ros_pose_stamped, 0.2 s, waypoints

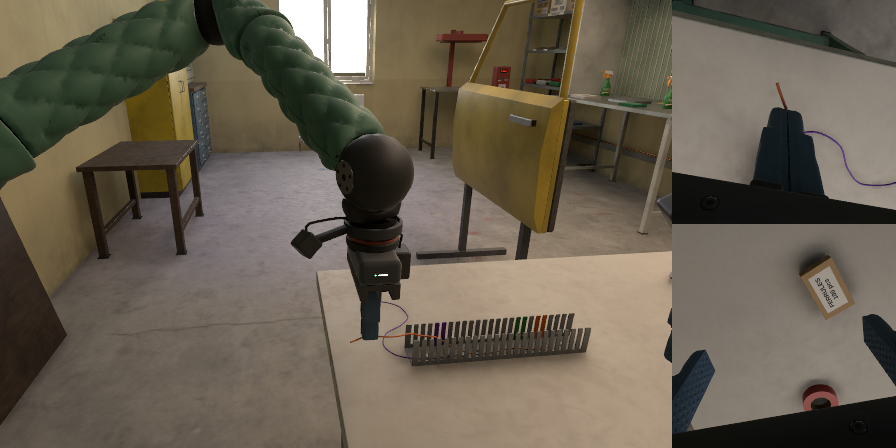R 851 -239 1037, 0 0 -100, 0 100 0, 110. L 669 70 917, 0 0 -100, 10 100 0, 0. Camera 521 -418 1256, 19 91 -35, 98 -21 0
right_pose: {position: {x: 0.8509, y: -0.2394, z: 1.0369}, orientation: {x: 0.000, y: -1.000, z: 0.000, w: 0.001}}
right_gripper: {position: 0.1100}
left_pose: {position: {x: 0.6692, y: 0.0700, z: 0.9173}, orientation: {x: -0.050, y: -0.999, z: -0.001, w: 0.002}}
left_gripper: {position: 0.0000}

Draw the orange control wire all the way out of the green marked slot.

right_pose: {position: {x: 0.8509, y: -0.2394, z: 1.0368}, orientation: {x: 0.000, y: -1.000, z: 0.001, w: 0.001}}
left_pose: {position: {x: 0.6658, y: 0.0700, z: 0.8879}, orientation: {x: -0.050, y: -0.999, z: -0.001, w: 0.002}}
